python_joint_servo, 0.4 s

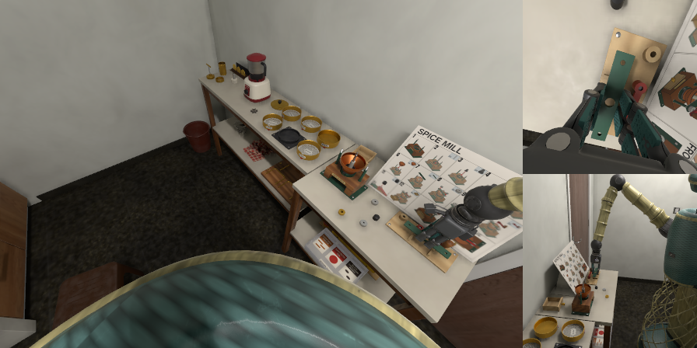R joints 134 24 -1 118 -50 -20 -33, 616 -366 63, 1 1 -100, 88 -47 0, 25. Torso joints 735. Camera 120 32 729, 58 28 -77, 44 -90 0
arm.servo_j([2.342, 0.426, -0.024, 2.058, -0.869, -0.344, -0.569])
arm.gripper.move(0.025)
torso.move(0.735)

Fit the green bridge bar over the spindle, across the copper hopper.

arm.servo_j([2.402, 0.380, 0.097, 2.026, -0.779, -0.484, -0.548])
arm.gripper.move(0.000)
